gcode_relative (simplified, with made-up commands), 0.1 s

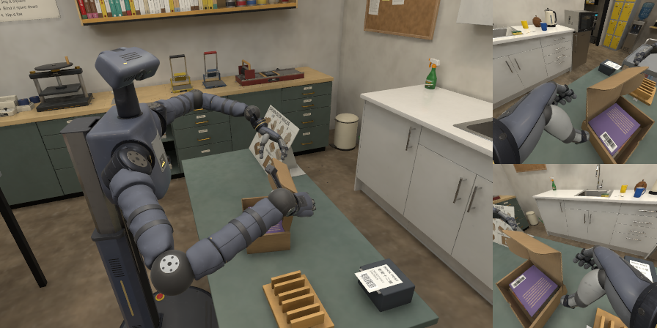R 536 -197 1045, -18 61 -77, 96 29 1, 74, tips 15 2 124, 21 91 125, 4 92 125, -12 92 122, -27 91 109. L 540 181 1044, -19 -60 -77, -95 31 0, 74, tips 15 -2 125, 21 -92 126, 4 -92 125, -13 -92 122, -27 -93 108. Base. Camera 348 -1027 1664, 6 88 -47, 99 -10 -6

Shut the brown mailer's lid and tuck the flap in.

T1 G91 G1 X4.8 Y1.0 Z0.0 A-0.2 B-0.6 C3.9 S77.9
T1 M100 (thumb) 0.5 -1.3 0.0
T1 M100 (index) 0.0 1.6 0.0
T1 M100 (middle) 0.0 1.0 0.0
T1 M100 (little) -0.1 1.0 -0.3
T2 G91 G1 X4.2 Y-1.0 Z0.0 A0.1 B-0.5 C-4.1 S78.0
T2 M100 (index) 0.0 -1.1 0.0
T2 M100 (little) 0.0 -1.1 -0.6
